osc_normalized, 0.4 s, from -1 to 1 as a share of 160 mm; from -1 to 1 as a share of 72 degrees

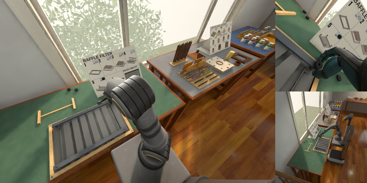R 484 68 50, -1 0 -100, 100 -9 -1, 36, tips 13 15 105, 20 64 105, 6 63 105. Base. Camera 6 120 651, 56 -33 -76, -51 -86 0

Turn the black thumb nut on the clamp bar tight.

[0.000, 0.000, -0.001, -0.004, 0.001, 0.195, 0.12, 0.000, 0.000, 0.000, 0.000, 0.000, 0.000, 0.000, 0.000, 0.000, 0.000, 0.000, 0.000]
